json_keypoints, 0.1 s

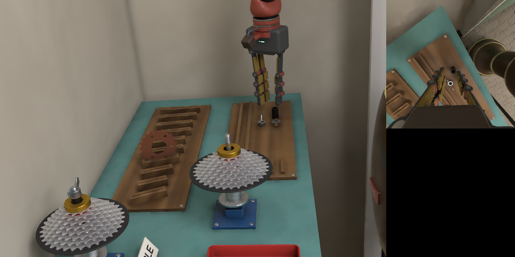R 364 -363 61, 0 0 -100, -83 56 0, 30. Base. Camera 446 867 577, 9 -90 -43, -99 -4 -12
{"arm": {"points": [364.4, -363.4, 180.9, 384.9, -377.1, 60.9, 343.7, -349.0, 61.0]}, "base": [0.0, 0.0, 0.000]}

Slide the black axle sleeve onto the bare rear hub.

{"arm": {"points": [357.5, -360.7, 169.8, 377.1, -375.2, 49.7, 336.4, -346.4, 49.9]}}
